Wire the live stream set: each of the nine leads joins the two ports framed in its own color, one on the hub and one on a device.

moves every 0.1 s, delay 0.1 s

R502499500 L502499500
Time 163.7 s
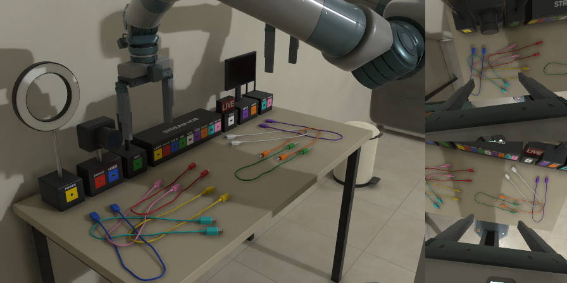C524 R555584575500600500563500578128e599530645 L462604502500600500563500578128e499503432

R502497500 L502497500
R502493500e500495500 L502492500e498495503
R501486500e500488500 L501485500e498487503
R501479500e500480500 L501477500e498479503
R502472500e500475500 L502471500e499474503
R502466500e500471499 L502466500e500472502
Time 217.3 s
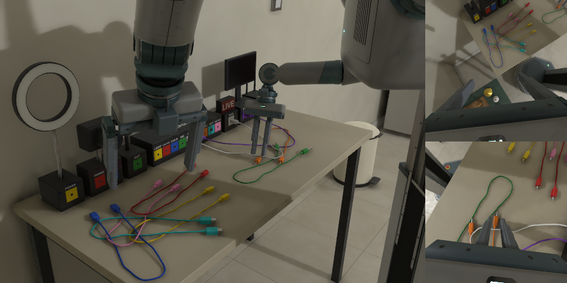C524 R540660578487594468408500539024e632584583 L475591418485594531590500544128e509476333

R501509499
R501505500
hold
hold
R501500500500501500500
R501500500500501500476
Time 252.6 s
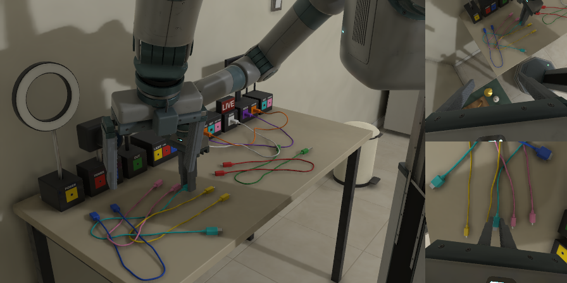C524 R484661525500600500426500568018e542582586 L475591418485594531590500544128e509476333

R498514505
R500507501500499500510
R501502500500500500509
hold
hold
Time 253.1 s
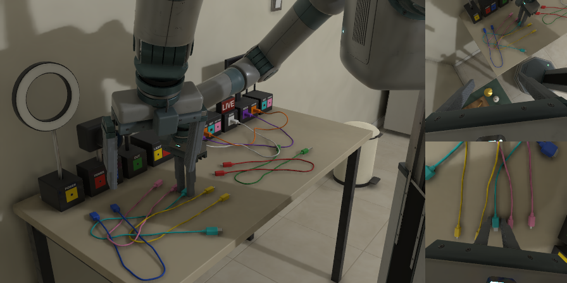C524 R482666527500600500424500565027e542582586 L475591418485594531590500544128e509476333

R500498500
R500494500
R501488500500500501505
R502481497
R504475492499500501531
R507474480497500502500
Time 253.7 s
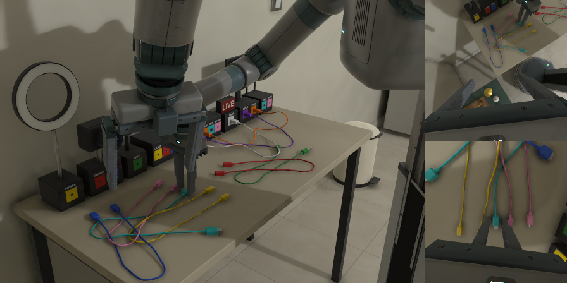C524 R482662527499600500424500565047e542582587 L475591418485594531590500544128e509476333

R512476469495500504523
R515484460493499505500
R515491458493500506500
R512496465495500504500
R510499474497500502500
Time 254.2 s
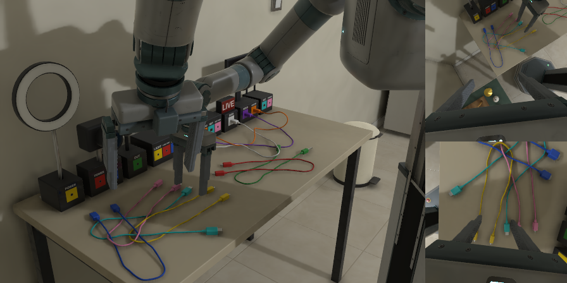C524 R487654513493599492424500565082e543583586 L475591418485594531590500544128e509476333

R506499485
hold
hold
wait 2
L501499499
L500498497
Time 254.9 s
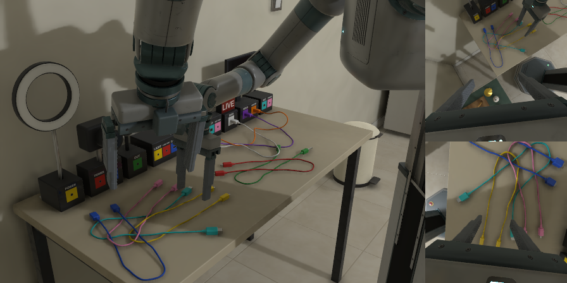C524 R489654508492599491424500565082e543586583 L475591418485594531590500544128e509476333

L499496494499501501500
L499494491499501502500
L498493487498501503500
L498491483498501504500
L497489479497502504500
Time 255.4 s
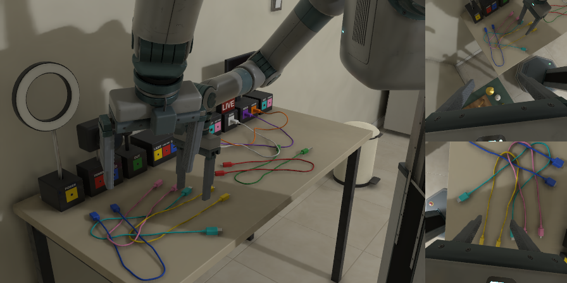C524 R488654508492599491424500565082e543586583 L474589415484594530590502543128e511475331

L497487476497503505500
L497486473497503505500
L497485470497503506500
L498483468496503506500e528497479
L500482467496504506500
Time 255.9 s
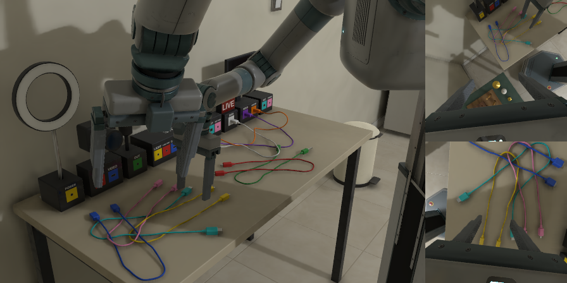C524 R488654508492599491424500565082e543586583 L472584405478594527591510539128e520472325

L501482466496504506500
L502482465496505507500
L504482466496505507500
L506482467496506507500
L508483468496507507500
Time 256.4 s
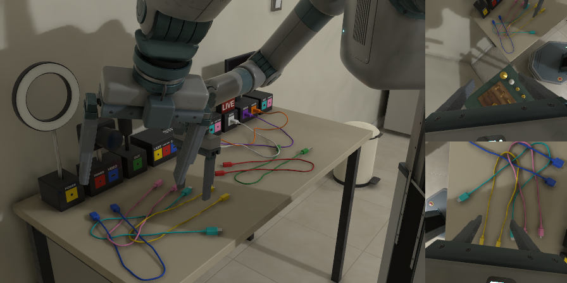C524 R489654508492599491424500565082e543586583 L472578391471593524592520533128e535472314

L510484471496508507500
L511485474497508507500
L512487478497509507500
L513489482498510507500
L513492486498511508500
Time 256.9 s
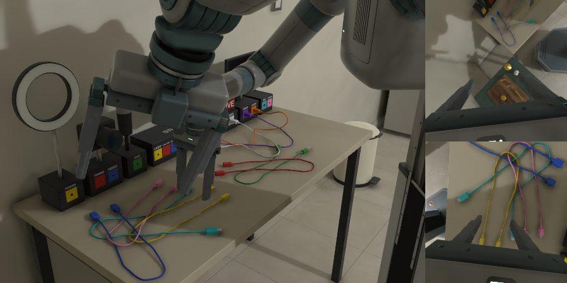C524 R489654508492599491424500565082e543586583 L476571378464590524593532521128e554478304

L512495490500511508500e539539483
L509499493502509508500e535545486
L504505495504506508500e529551490
Re497498501 L499512498506502507500e525557492
L496520499507499506500e521561497
